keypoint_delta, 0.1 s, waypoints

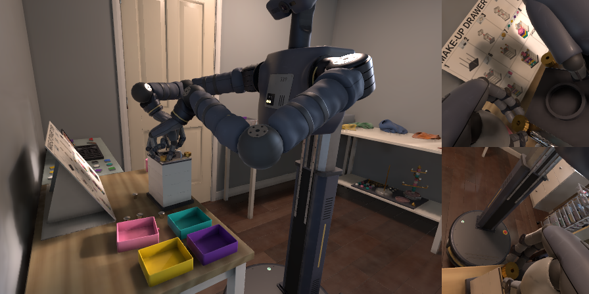R -178 243 907, 0 100 0, 100 0 0, 19, tips 15 29 124, 24 64 125, 6 63 125, -9 40 60, -21 39 54. L -180 244 760, 1 100 0, 100 -1 0, 18, tips 14 -30 124, 23 -63 125, 6 -62 124, -10 -40 59, -21 -39 54. Base. Camera 437, 1 26 97, 100 -3 0

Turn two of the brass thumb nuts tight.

R500501500518499511483499491t501509498i500498499m500496499r500501498l500501498 L500500501482500489516499510t502490497i500504498m500502499r500499498l500499498 B500500500
